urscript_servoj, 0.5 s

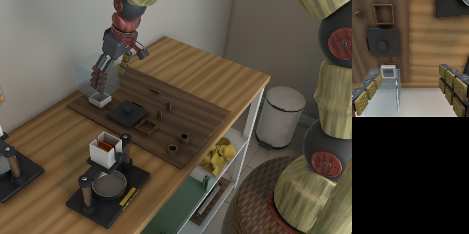R joints 0 13 32 87 6 30 -16, 694 20 1059, 30 6 -95, -19 98 0, 104. Torso joints 295. Camera -21 565 1674, 48 -59 -65, -74 -67 6
servoj([-0.0057, 0.2306, 0.5575, 1.5166, 0.1125, 0.5262, -0.2708])
rq_move(55)
set_torso([0.295])

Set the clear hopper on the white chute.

servoj([0.0967, 0.3848, 0.5446, 1.3327, 0.2624, 0.4513, -0.4708])
rq_move(0)
